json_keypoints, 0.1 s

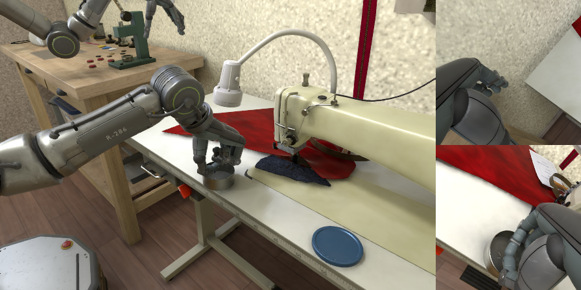R 657 -355 27, -10 -4 -99, 92 37 -10, 0, tips 21 47 128, 23 62 129, 8 53 76, -12 50 69, -26 49 62. L 729 266 254, 0 0 -100, -100 0 0, 114, tips 18 13 147, 25 -124 148, 5 -124 149, -15 -125 145, -33 -123 122. Camera 464 -863 414, 33 80 -50, 92 -40 -4
{"right": {"points": [668.8, -350.3, 145.9, 647.9, -358.4, 27.6, 666.3, -351.0, 25.5], "thumb": [20.7, 46.7, 127.5], "index": [23.1, 62.1, 129.1], "middle": [7.7, 52.8, 76.4], "ring": [-12.3, 50.2, 68.7], "little": [-25.8, 48.8, 62.2]}, "left": {"points": [729.2, 265.4, 373.9, 661.8, 265.6, 254.0, 796.0, 265.6, 253.8], "thumb": [17.9, 12.6, 147.0], "index": [25.1, -124.1, 148.4], "middle": [4.7, -124.5, 149.1], "ring": [-14.9, -125.3, 144.6], "little": [-33.4, -123.0, 122.4]}}

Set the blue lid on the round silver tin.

{"right": {"points": [669.0, -350.4, 146.2, 647.0, -359.0, 28.0, 667.8, -350.6, 25.7], "thumb": [20.7, 39.7, 127.5], "index": [22.1, 71.1, 129.1], "middle": [7.7, 52.8, 83.4], "ring": [-11.3, 47.2, 72.7], "little": [-24.8, 45.8, 66.2]}, "left": {"points": [729.2, 265.3, 373.8, 661.9, 265.4, 253.9, 796.1, 265.5, 253.8]}}
